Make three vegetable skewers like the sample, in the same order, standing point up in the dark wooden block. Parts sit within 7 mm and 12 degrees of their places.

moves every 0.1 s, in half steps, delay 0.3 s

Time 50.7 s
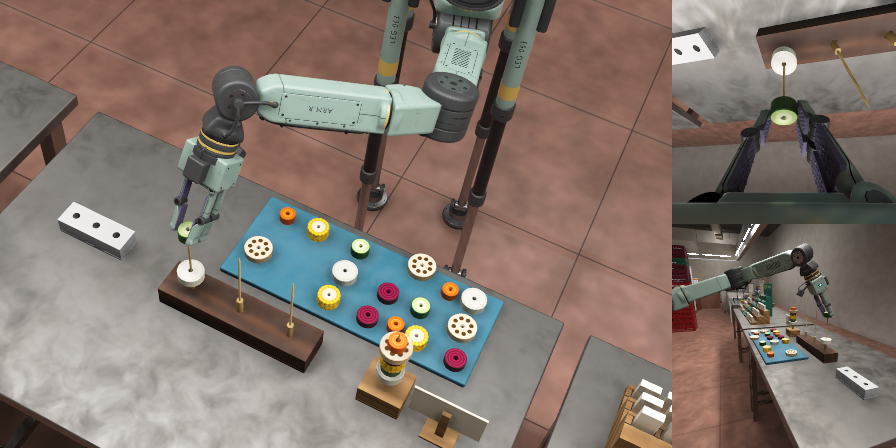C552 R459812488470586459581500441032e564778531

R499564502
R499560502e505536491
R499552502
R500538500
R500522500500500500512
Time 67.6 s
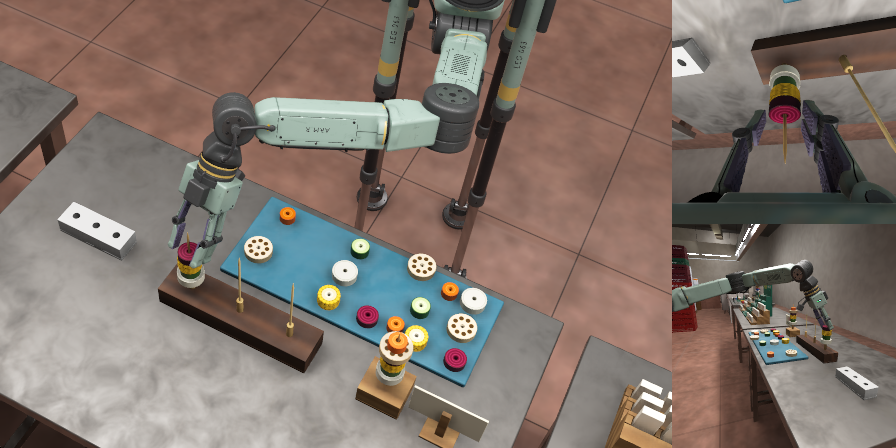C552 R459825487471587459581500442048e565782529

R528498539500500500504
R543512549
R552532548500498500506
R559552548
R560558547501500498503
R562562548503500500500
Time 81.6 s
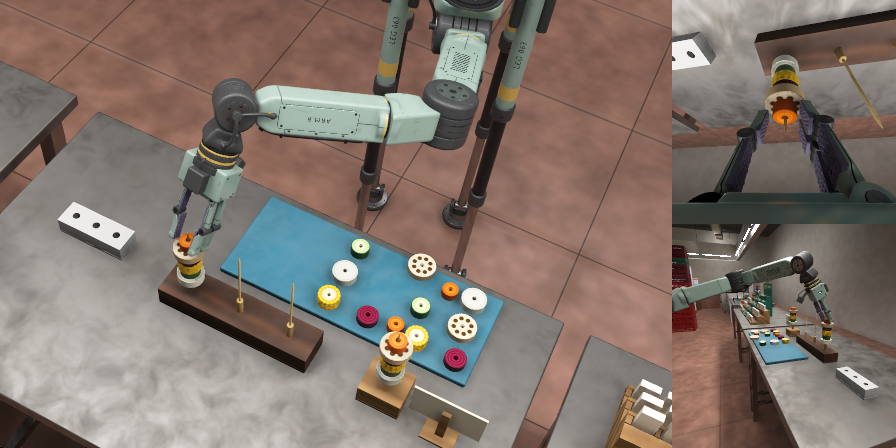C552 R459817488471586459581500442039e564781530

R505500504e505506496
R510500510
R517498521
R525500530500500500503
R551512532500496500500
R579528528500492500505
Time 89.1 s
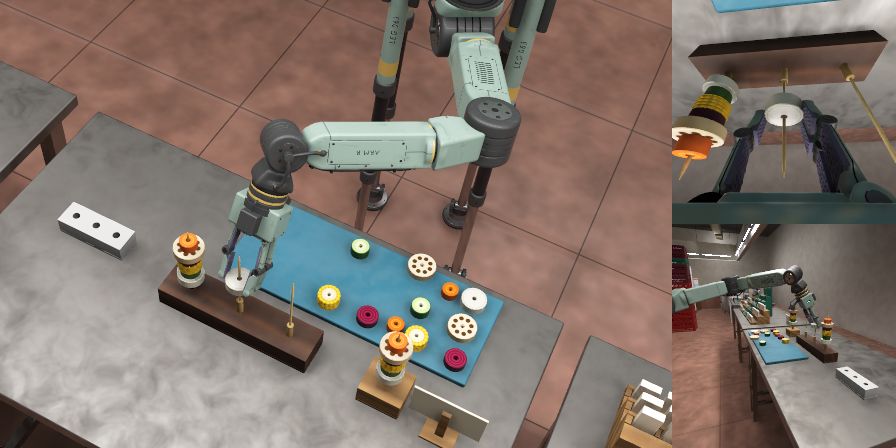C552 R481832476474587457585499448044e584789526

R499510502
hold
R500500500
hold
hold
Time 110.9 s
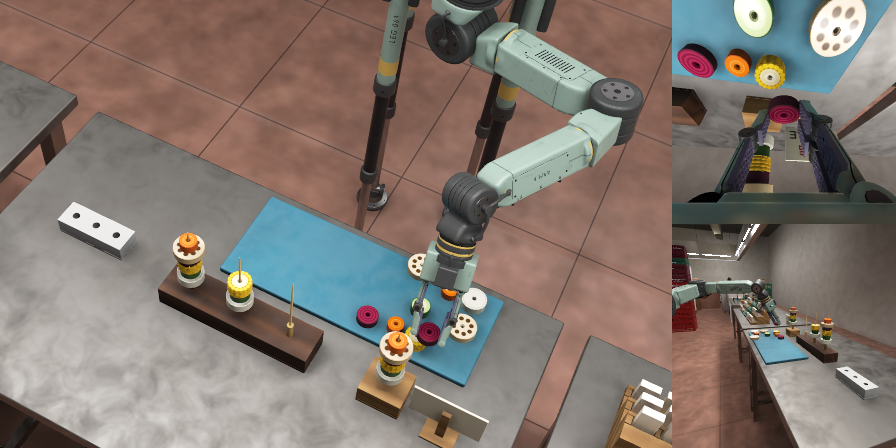C552 R561840463485587452595500469036e642791547

R398446530500508500500
R400450531502508501500
R397448532502510501500
R397448532500510500500
R395446530499510502500
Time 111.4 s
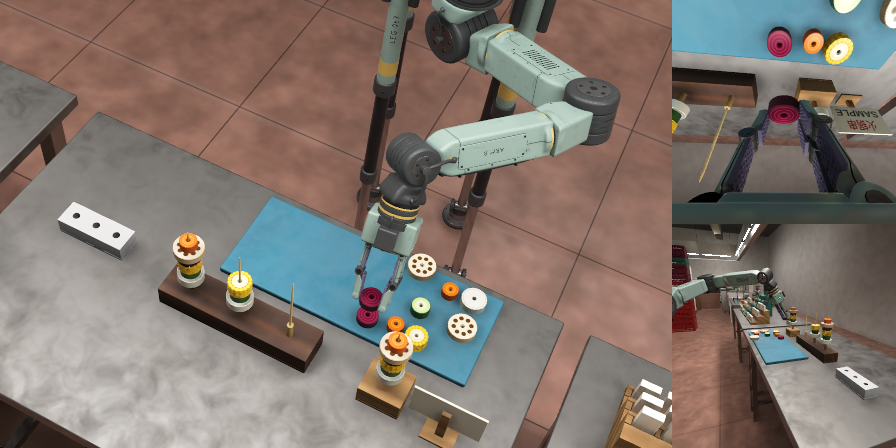C552 R532825471481587454592500462036e623781537

R398446530499508502500
R396446526500508500500e411480484
R397448522500508500500e403500481
R395454505499510502500e398508482
R403462488499510502500e401500491
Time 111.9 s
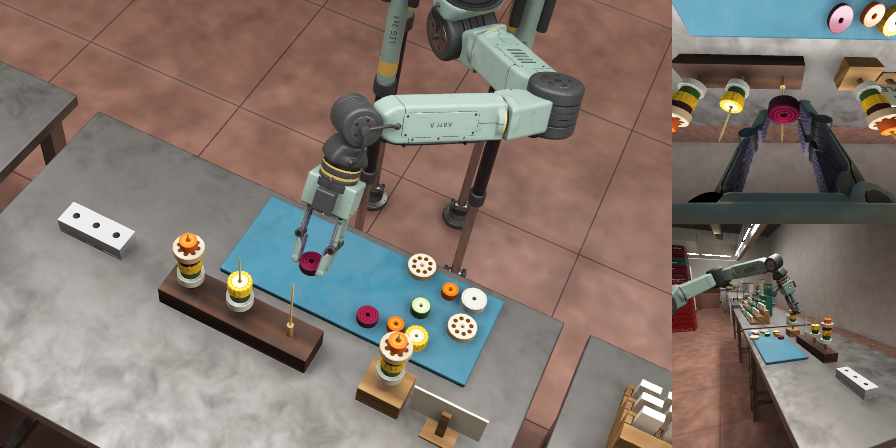C552 R506811479477587456589500455036e602774532

R426472475499508502500e418494497
R457486474497506500500e450500499
R485496481
hold
hold
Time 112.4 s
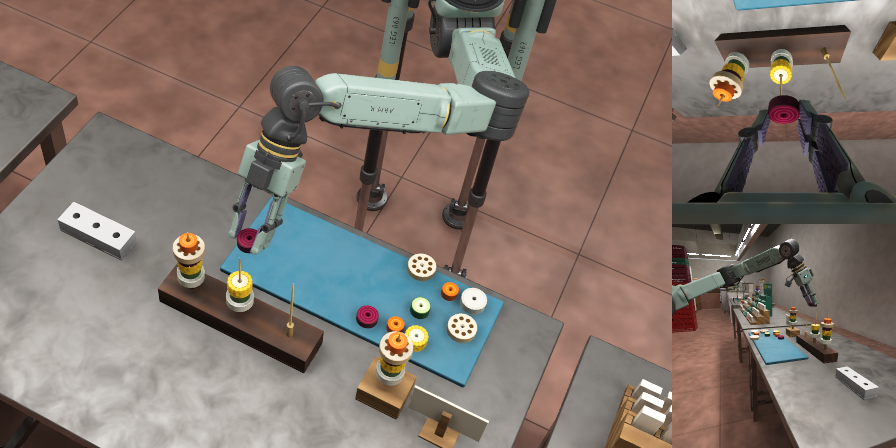C552 R484802478474587458586500449036e582774530

hold
R498508499
R500516497
R498526499
R498530499
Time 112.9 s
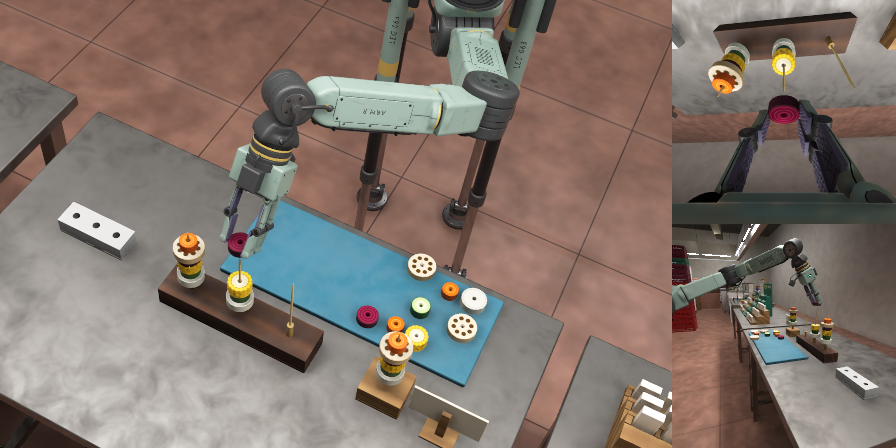C552 R482801476474586457585500447036e580774530

R500532500
R501532498
R500544500
R499560502
R500568503
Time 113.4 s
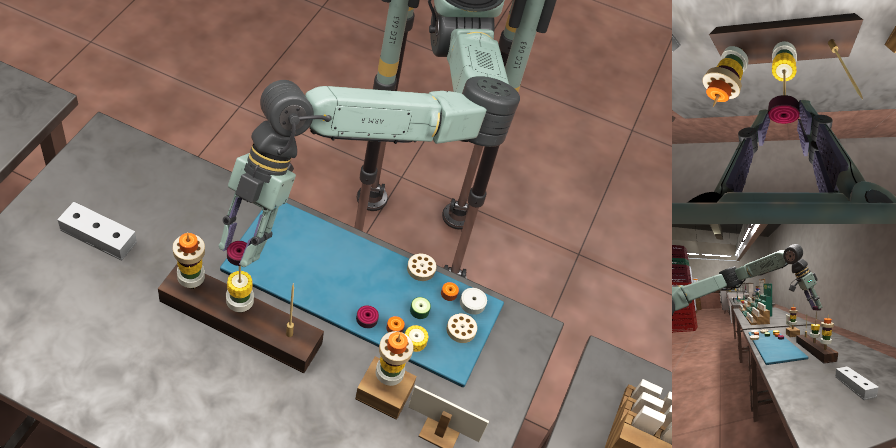C552 R481808476474586457585500447036e581778529

R500562503
R500544503
R500526500503500500512
hold
R500504500500500500500
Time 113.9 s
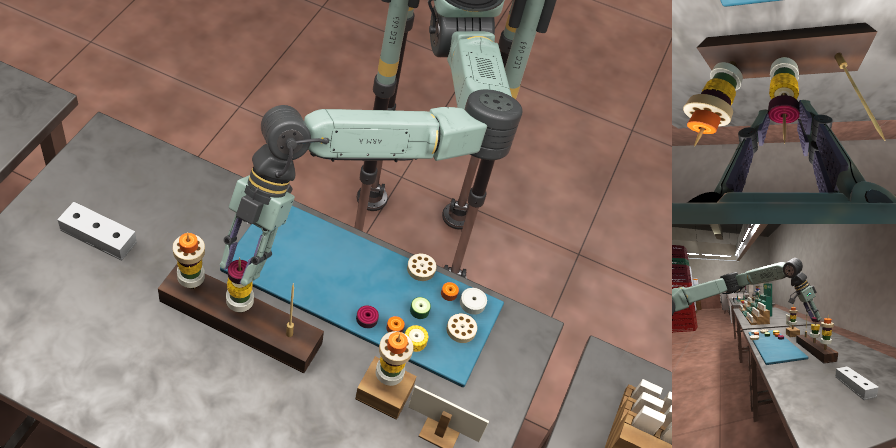C552 R481822476474586457585500447036e583783527

hold
hold
hold
R504498505
R509498512
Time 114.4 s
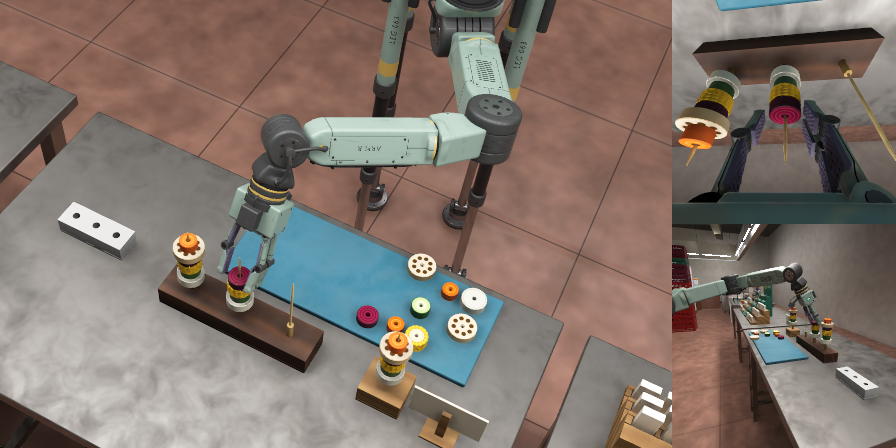C552 R481825476474586457585500447048e584785527

R516496522
R524498531
R551508539500496500500
R578520543501490498503
R601528540501490498500e597510512
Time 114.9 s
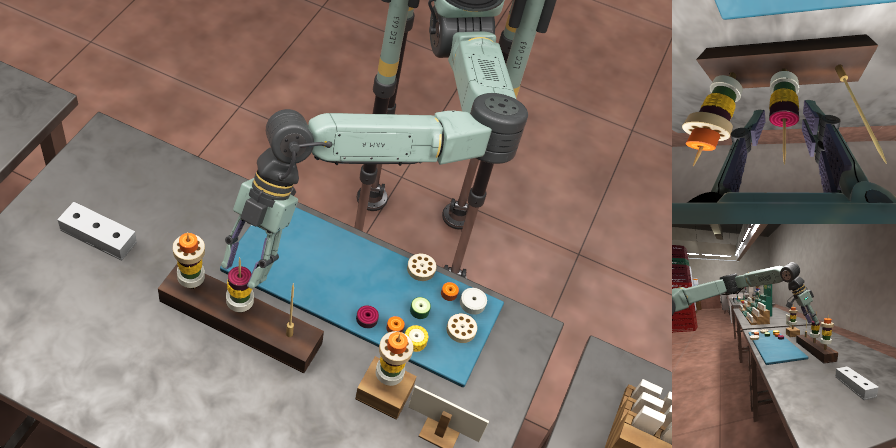C552 R483825479474586457585500447048e586784527

R606530537502492501505
R610534532502492501500
R610536532503492500500
R610536532501492498500
R612536531501492498504
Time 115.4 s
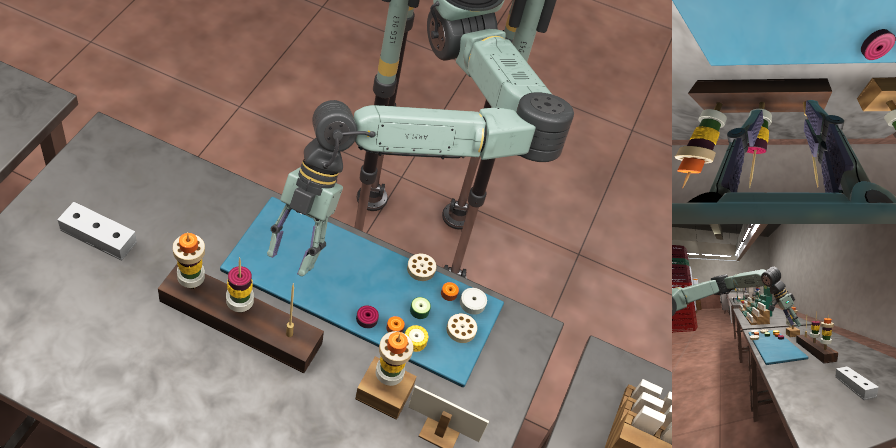C552 R505830489476586455588500453053e606785530

R615536531501490498500
R611534530503490500500e591524558
R608536531501490498500e589526564
R611536530501492498504e591528575
R610534532501492498500e587528583
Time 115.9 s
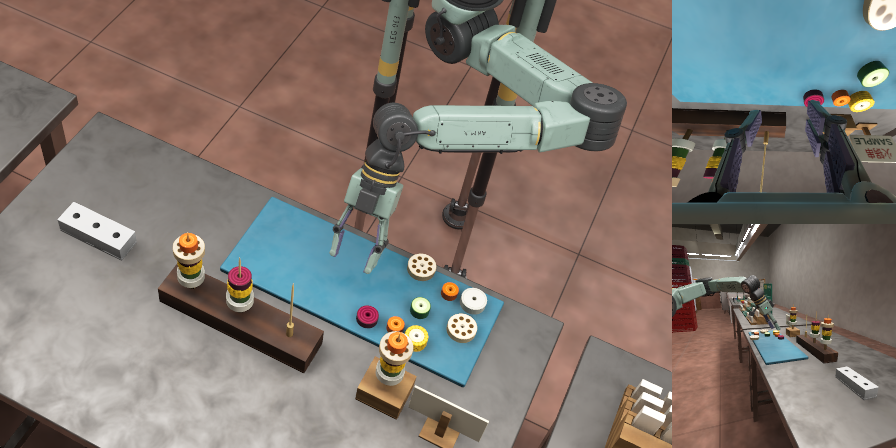C552 R536840498480586454592500461058e637790544

R602532528501492498500e576522584
R578524523501492498500e556514569
R552516515
R525508507
hold
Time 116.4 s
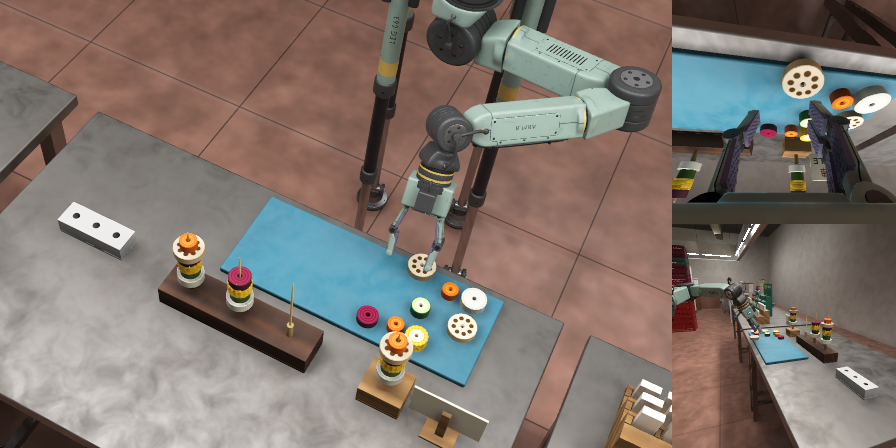C552 R560847505483586452594500467062e655796560

hold
hold
R500512500
R500526500
R500534500
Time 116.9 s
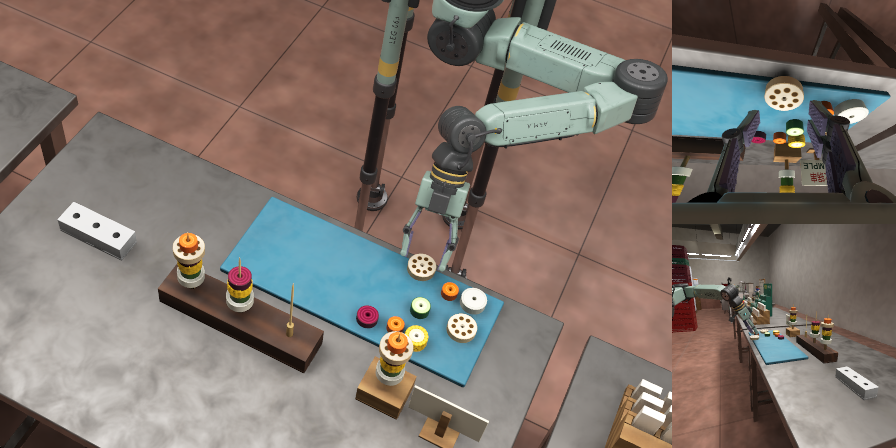C552 R565849507484587453595500468062e660797567

R500532500
R500520500
hold
hold
R500498500500500500487
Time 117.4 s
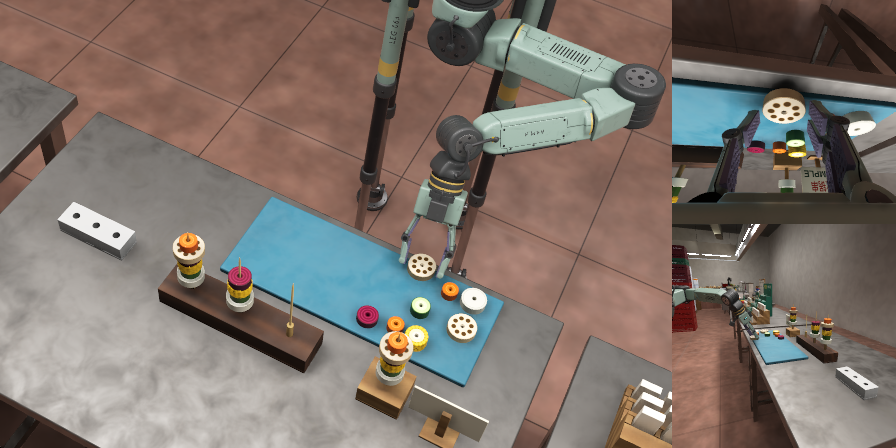C552 R565855507484587453595500468062e660800567

hold
R500500500
hold
hold
hold
hold
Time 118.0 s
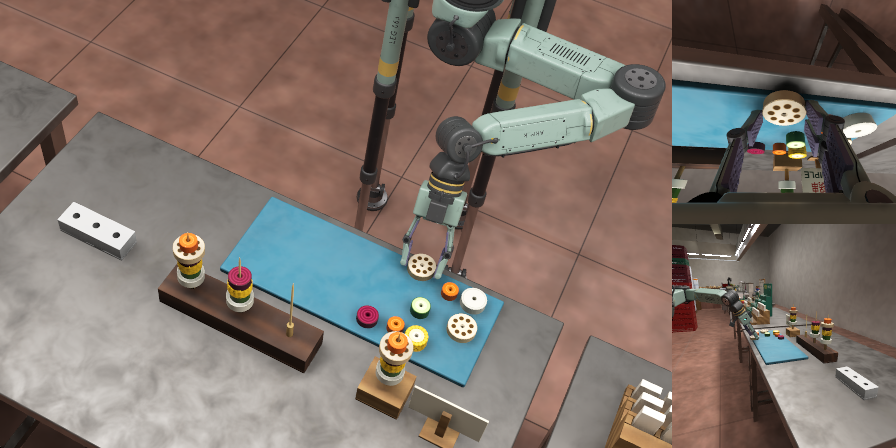C552 R565855507484587453595500468051e660800566

hold
R500484500
R496464499
R471446488500502500500
R443440479500506500500
R422438470500508500500
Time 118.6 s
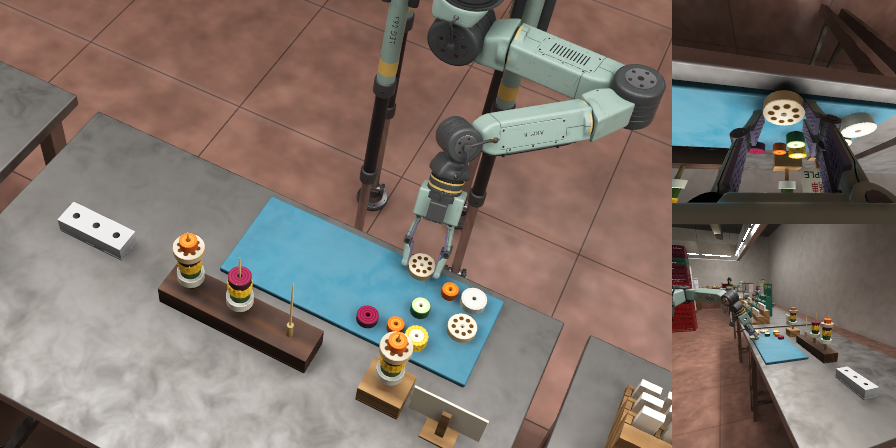C552 R565853507484587453595500468050e659798566

R415442469500508500500
R409444467499506502500e426472430
R407444466499506502500e422474434
R410446466500506500500
R410446466500508500500
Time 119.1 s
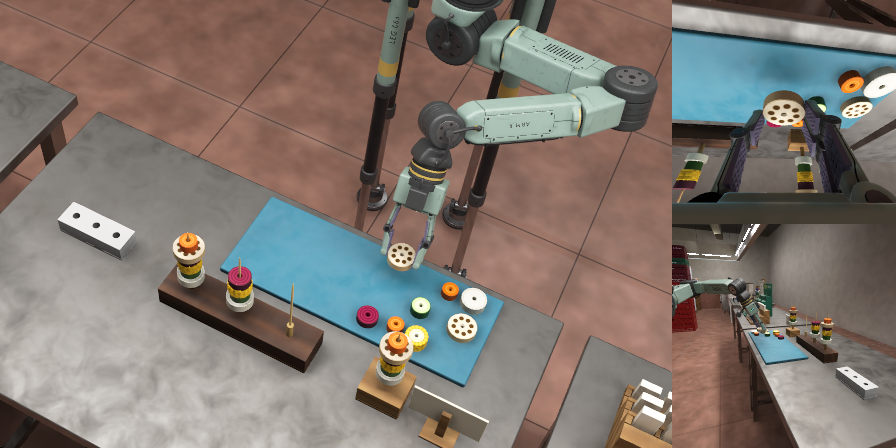C552 R551840501482587454593500464050e649790554

R409448467499508502500
R409448467499508502500
R412446467497506500500
R410448469497506500500
R409446467497508500500
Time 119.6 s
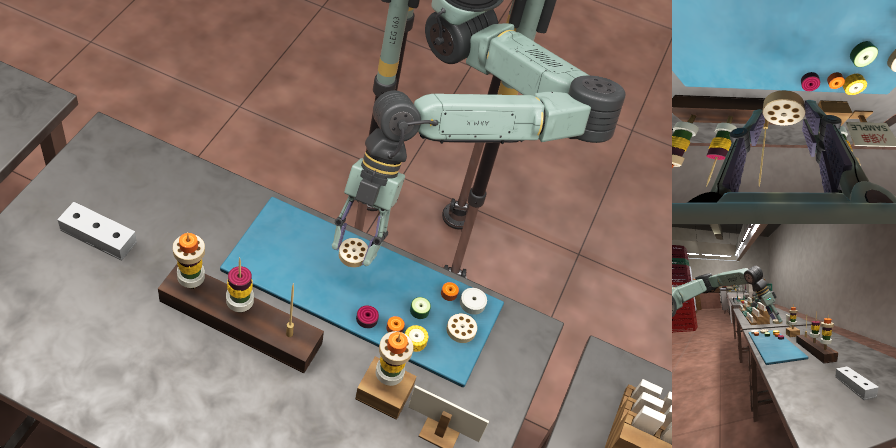C552 R525825492479587455591500458050e624781538

R409448467500508500500
R412448467500506500500
R410446466499506502500
R413448468499506502500
R419454470497506500500
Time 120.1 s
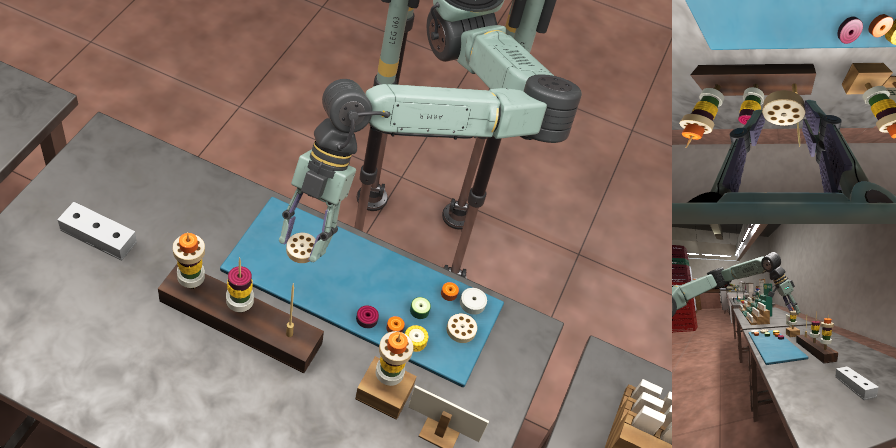C552 R505813484477587456588500453050e605776532

R440464476497506500500
R461476485
R485490491
hold
R500500497
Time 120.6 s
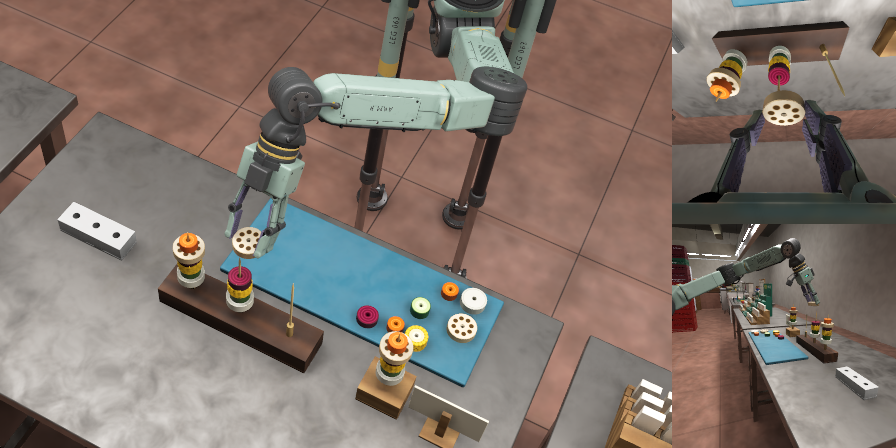C552 R484801477475587458585500448050e581772531

R500500500
R500502500
R500512500
R500522500
R500534500
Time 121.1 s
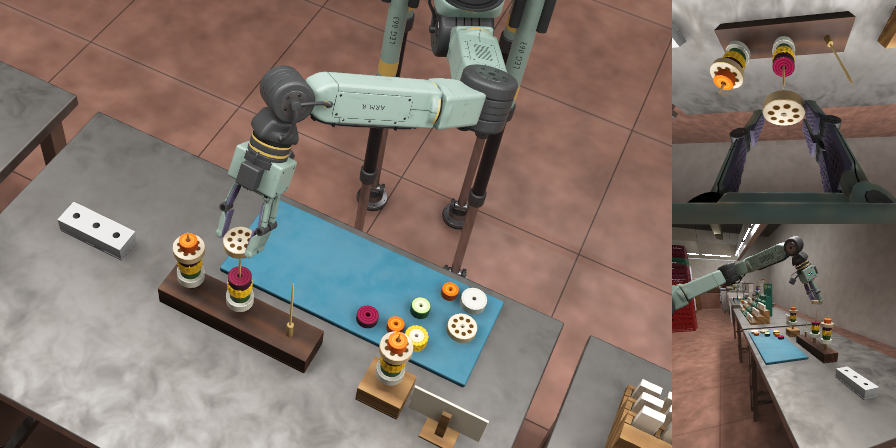C552 R482799476474587457585500448050e579772531

R500538500
R500536500
R500534500
R500538500
R500544500e507526491
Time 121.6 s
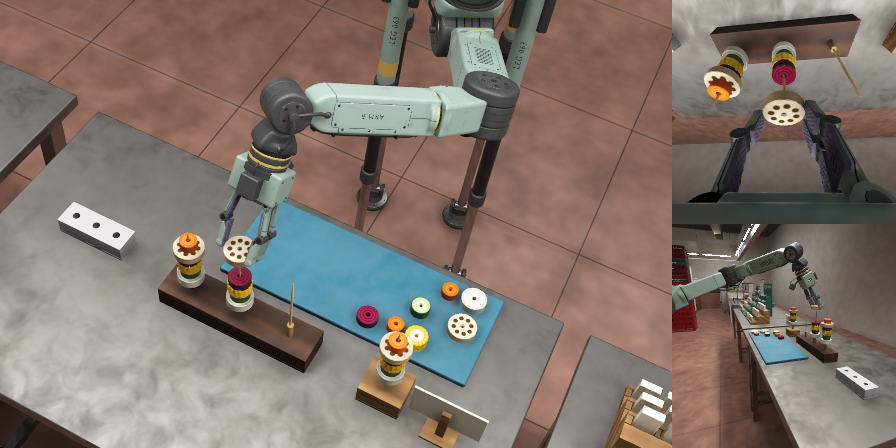C552 R481807476474587457585500448050e581775530

R499546502
R499544502
R499534502
R500524500500500500512
hold
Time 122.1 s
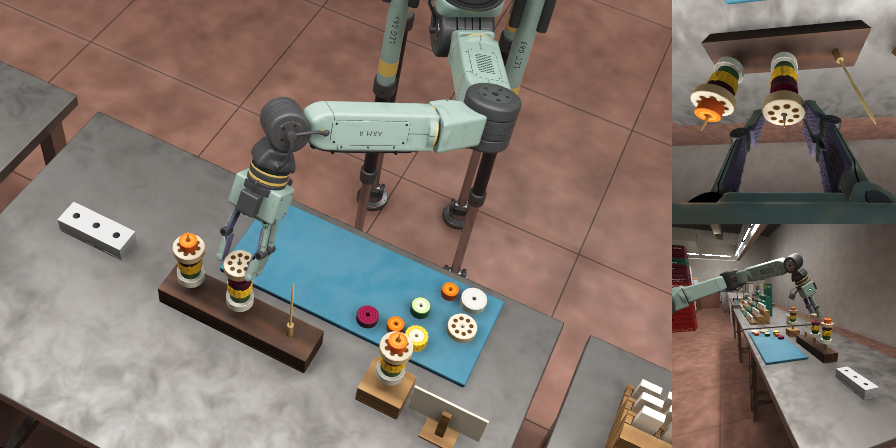C552 R481818476474587457585500448050e582780528

hold
hold
hold
R500500500
hold
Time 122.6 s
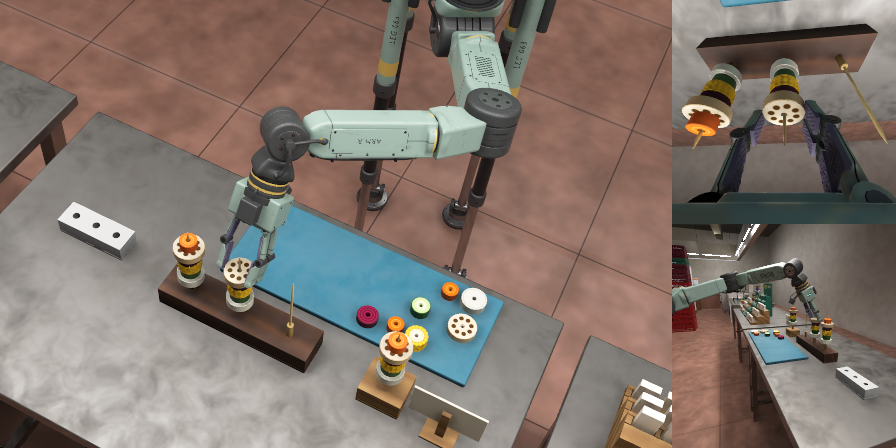C552 R481821476474587457585500448050e583782528

hold
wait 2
R504500505
R507498513
R514498524
R521496532500498500500
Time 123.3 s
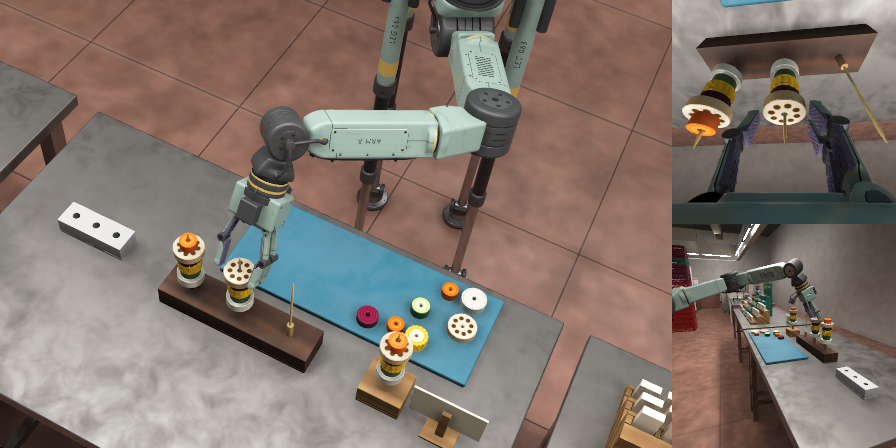C552 R481821476474587457585500448062e583782528

R529498538500486500500
R538500539500472500500
R546508536500464500500
R553512526500462500496
R560518514503462500500
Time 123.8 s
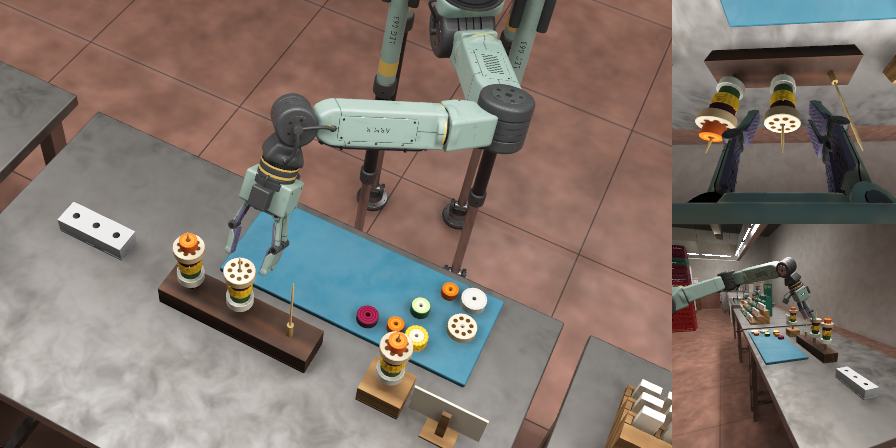C552 R488820484478586454590500456062e589779529

R565522505503464500493
R571528497500464500500
R578534487500462500497
R578536482501464498500e534512501
R577538476501464498497
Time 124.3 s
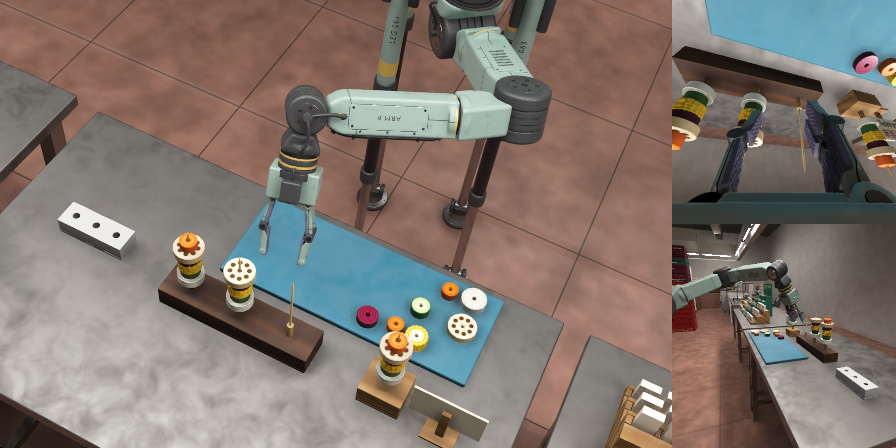C552 R503825488494586450599500488055e597776531

R575538475500462500500
R575538475500462500497
R572536475500462500500
R572538475501462498497
R572536475500462500500
